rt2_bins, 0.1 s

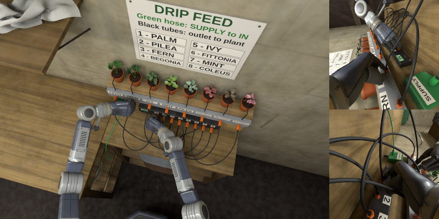R 735 94 845, 81 7 -58, -8 100 0, 0, tips 13 37 124, 17 57 126, 7 45 63, -10 43 56, -22 41 51. L 743 218 960, 81 -12 -58, 14 99 -1, 0, tips 19 -39 123, 16 -60 126, 7 -45 62, -10 -43 56, -21 -42 51. Base. Camera 345 -47 1985, 36 9 -93, 25 -97 1

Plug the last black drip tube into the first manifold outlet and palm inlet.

0 126 129 128 128 128 128 255 128 128 128 128 128 128 128 128 128 128 128 128 128 128 128 126 128 128 128 128 128 255 128 128 128 128 128 128 128 128 128 128 128 128 128 128 128 128 128 128
